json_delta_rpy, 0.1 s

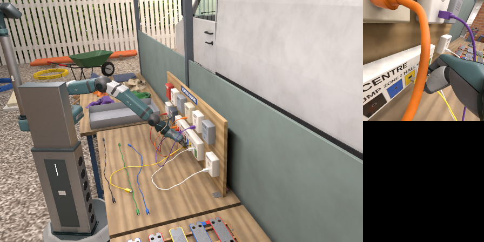R -88 -787 131, 34 -42 -84, -74 -67 4, 4, tips 16 33 125, 16 60 126, 7 45 63. Base. Camera -1619 -940 964, 91 10 -40, 9 -100 -4

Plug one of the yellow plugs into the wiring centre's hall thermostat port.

{"arm": {"position": {"x": -0.1, "y": -2.0, "z": -1.2}, "grip": 0.00}}
